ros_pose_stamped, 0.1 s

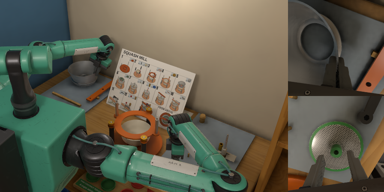R 394 -410 62, 0 0 -100, -93 -37 0, 40. L 803 216 84, 0 34 -94, 2 -94 -34, 3. Base. Camera -575 -683 1108, 74 33 -58, 42 -91 3
right_pose: {position: {x: 0.3935, y: -0.4097, z: 0.0623}, orientation: {x: -0.826, y: 0.563, z: 0.000, w: 0.002}}
right_gripper: {position: 0.0402}
left_pose: {position: {x: 0.8030, y: 0.2161, z: 0.0843}, orientation: {x: -0.985, y: -0.008, z: -0.001, w: 0.172}}
left_gripper: {position: 0.0025}
base: {forward: 0.0000, left: 0.0000, turn_left: 0.000}

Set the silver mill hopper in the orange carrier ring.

right_pose: {position: {x: 0.3931, y: -0.4097, z: 0.0626}, orientation: {x: -0.826, y: 0.563, z: 0.000, w: 0.002}}
left_pose: {position: {x: 0.7960, y: 0.2052, z: 0.1202}, orientation: {x: -0.985, y: -0.035, z: -0.004, w: 0.168}}
left_gripper: {position: 0.0000}
